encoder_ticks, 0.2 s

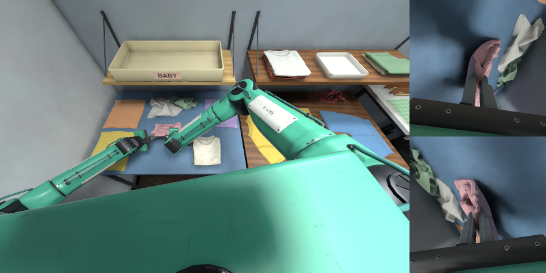R joints 72 -2 -126 83 21 -65 45, 580 100 85, 70 10 -71, -71 22 -67, 7. L joints 27 49 -63 100 23 -31 -37, 589 224 87, 63 -35 -69, 73 -4 68, 8. Torso joints 792. Base. Camera 122 -10 806, 49 -9 -87, -18 -98 0
2864,2026,613,2993,2282,1314,2560,7,2360,2610,1333,3183,2313,1696,1629,8,792,0,0,2048

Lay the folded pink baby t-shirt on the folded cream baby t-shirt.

2878,2025,610,3036,2239,1238,2590,5,2309,2618,1389,3227,2223,1705,1672,6,793,0,0,2048
